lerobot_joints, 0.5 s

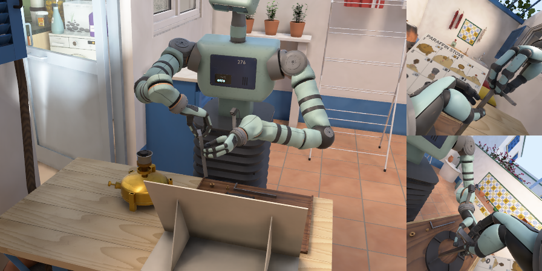R joints 75 22 -32 60 139 -118 -23, 520 -6 287, -11 13 -98, -37 91 17, 8, tips 13 27 104, 18 47 105, 4 48 105. L joints 34 34 -44 115 8 -50 147, 521 11 234, 37 -90 -23, -92 -39 5, 17, tips 13 -25 104, 18 -54 105, 3 -54 106. Torso joints 268. Base. Camera 1697 330 805, -89 -25 -39, -28 96 3
{"right_j1.pos": 75.5, "right_j2.pos": 22.1, "right_j3.pos": -32.1, "right_j4.pos": 59.9, "right_j5.pos": 138.7, "right_j6.pos": -118.1, "right_j7.pos": -23.1, "right_grip.pos": 10, "right_thumb_x.pos": 12.6, "right_thumb_y.pos": 27.3, "right_thumb_z.pos": 104.4, "right_index_x.pos": 17.5, "right_index_y.pos": 47.3, "right_index_z.pos": 105.5, "right_middle_x.pos": 3.7, "right_middle_y.pos": 48.3, "right_middle_z.pos": 105.3, "left_j1.pos": 34.4, "left_j2.pos": 34.1, "left_j3.pos": -43.6, "left_j4.pos": 115.2, "left_j5.pos": 8.2, "left_j6.pos": -50.0, "left_j7.pos": 147.2, "left_grip.pos": 21, "left_thumb_x.pos": 12.5, "left_thumb_y.pos": -24.9, "left_thumb_z.pos": 104.2, "left_index_x.pos": 17.9, "left_index_y.pos": -54.4, "left_index_z.pos": 105.0, "left_middle_x.pos": 3.1, "left_middle_y.pos": -54.4, "left_middle_z.pos": 105.7, "t1.pos": 267.9, "forward.pos": 0.0, "left.pos": 0.0, "turn_left.pos": 0.0}

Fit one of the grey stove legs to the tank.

{"right_j1.pos": 75.2, "right_j2.pos": 22.7, "right_j3.pos": -31.9, "right_j4.pos": 59.7, "right_j5.pos": 138.3, "right_j6.pos": -117.9, "right_j7.pos": -23.2, "right_grip.pos": 0, "right_thumb_x.pos": 13.7, "right_thumb_y.pos": 37.0, "right_thumb_z.pos": 101.7, "right_index_x.pos": 17.0, "right_index_y.pos": 39.7, "right_index_z.pos": 102.8, "right_middle_x.pos": 3.5, "right_middle_y.pos": 45.9, "right_middle_z.pos": 104.4, "left_j1.pos": 30.0, "left_j2.pos": 44.3, "left_j3.pos": -41.6, "left_j4.pos": 124.5, "left_j5.pos": 12.2, "left_j6.pos": -52.5, "left_j7.pos": 146.8, "left_grip.pos": 22, "left_thumb_x.pos": 12.5, "left_thumb_y.pos": -24.8, "left_thumb_z.pos": 104.1, "left_index_x.pos": 17.9, "left_index_y.pos": -54.5, "left_index_z.pos": 105.5, "left_middle_x.pos": 3.1, "left_middle_y.pos": -54.5, "left_middle_z.pos": 105.7, "t1.pos": 268.6, "forward.pos": -0.1, "left.pos": 0.1, "turn_left.pos": 0.0}
